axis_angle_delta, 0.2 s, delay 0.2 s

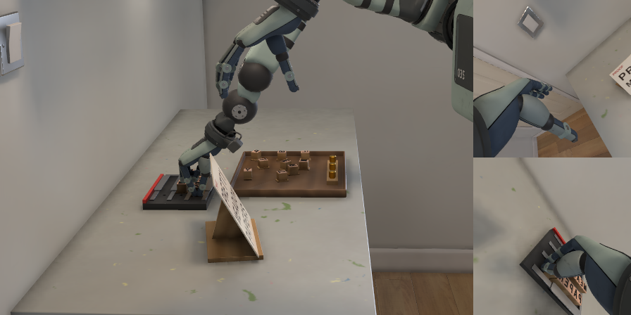R 605 -240 31, -2 -6 -100, 98 -20 0, 0, tips 13 33 105, 14 43 105, 5 37 62, -8 34 55. L 521 214 328, 0 0 -100, -100 0 0, 81, tips 13 10 103, 18 -89 104, 3 -89 105, -11 -90 102. Base. Camera 642 1304 540, -8 -96 -28, -100 9 -4

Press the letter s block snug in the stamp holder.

right position: -0.4 -2.0 0.0; thumb: 0.0 0.5 -0.2; index: 0.1 -0.6 -0.2; middle: 0.0 0.0 -0.3; ring: 0.0 0.0 -0.3
left position: 0.0 0.0 0.0
base: 0.0 0.0 0.0
